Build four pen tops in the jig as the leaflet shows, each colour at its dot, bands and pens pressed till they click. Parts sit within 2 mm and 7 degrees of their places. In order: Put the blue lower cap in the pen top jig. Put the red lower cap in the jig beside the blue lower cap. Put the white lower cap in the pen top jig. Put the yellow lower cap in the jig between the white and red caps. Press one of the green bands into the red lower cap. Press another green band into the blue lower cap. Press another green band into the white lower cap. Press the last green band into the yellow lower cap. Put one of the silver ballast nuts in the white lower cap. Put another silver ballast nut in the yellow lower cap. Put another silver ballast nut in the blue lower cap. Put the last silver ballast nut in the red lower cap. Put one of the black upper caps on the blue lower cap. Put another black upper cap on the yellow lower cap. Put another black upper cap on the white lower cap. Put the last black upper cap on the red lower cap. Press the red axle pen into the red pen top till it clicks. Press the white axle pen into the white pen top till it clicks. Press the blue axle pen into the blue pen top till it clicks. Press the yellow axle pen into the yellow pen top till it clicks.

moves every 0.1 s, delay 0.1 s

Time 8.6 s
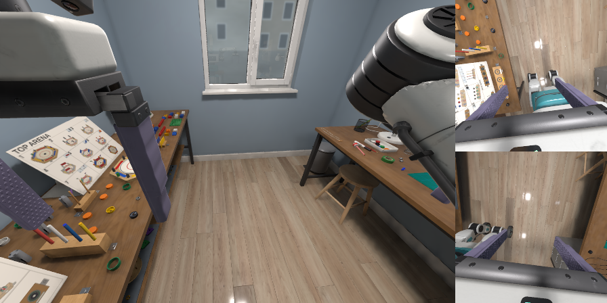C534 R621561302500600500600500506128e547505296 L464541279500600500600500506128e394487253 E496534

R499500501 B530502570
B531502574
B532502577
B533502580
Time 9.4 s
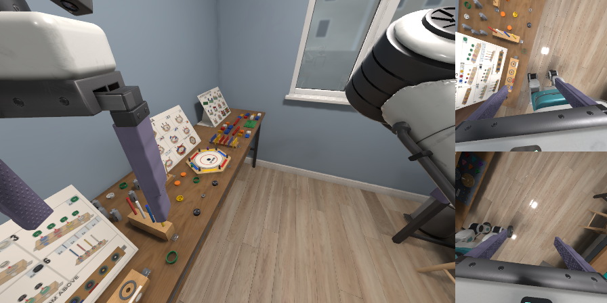C534 R621561302500600500600500506128e549505293 L464541279500600500600500506128e396487254 E496534

B530502571
B528502565
B525501559
B521501552
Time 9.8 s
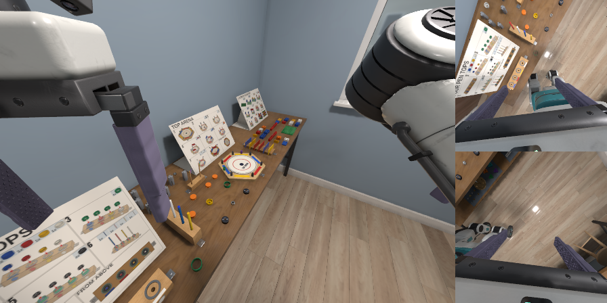C534 R621561302500600500600500506128e549505293 L464541279500600500600500506128e395487254 E496534

B518501544
B515501535
R500500499 B511500526
R501500499 B507500516
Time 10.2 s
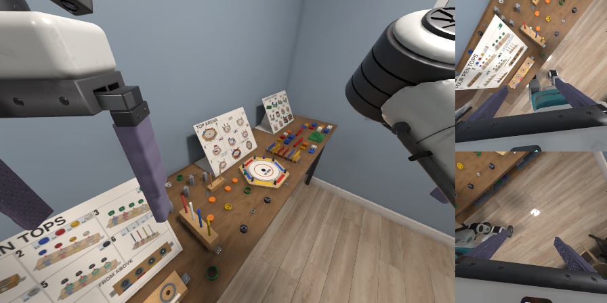C534 R621561302500600500600500506128e548505295 L464541279500600500600500506128e395487253 E496534

R502500498 B503500507
R501500498 L501500500
L501500500
hold
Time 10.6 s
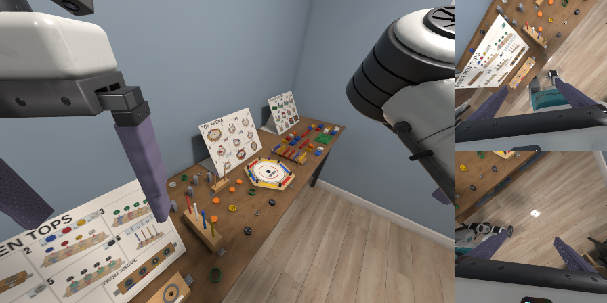C534 R621561302500600500600500506128e547505296 L464541279500600500600500506128e394487253 E496534

hold
hold
E507503
E529512
E562524
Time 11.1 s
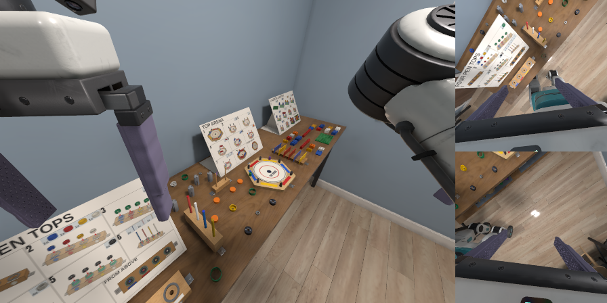C534 R622561300500600500600500504128e548505295 L465541280500600500600500504128e395487255 E497534

E593536
E611544
E610544
E590536
